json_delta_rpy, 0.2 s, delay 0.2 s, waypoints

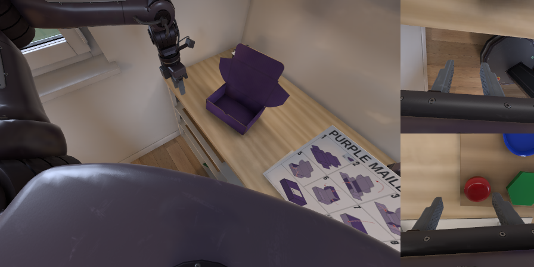R 358 -586 78, 1 0 -100, -61 -79 -1, 76. L 522 213 193, 0 -10 -99, -64 -76 8, 40. Base. Camera 116 14 631, 45 12 -88, 26 -97 0

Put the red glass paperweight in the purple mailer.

{"right": {"position": {"x": -12.9, "y": -11.4, "z": -0.6}, "rotation": {"roll": -0.1, "pitch": 0.5, "yaw": 0.2}}, "left": {"position": {"x": 0.9, "y": 0.8, "z": -0.7}, "rotation": {"roll": -0.1, "pitch": 0.0, "yaw": 0.0}}, "base": {"forward": 0.0, "left": 0.1, "turn_left": 0.0}}
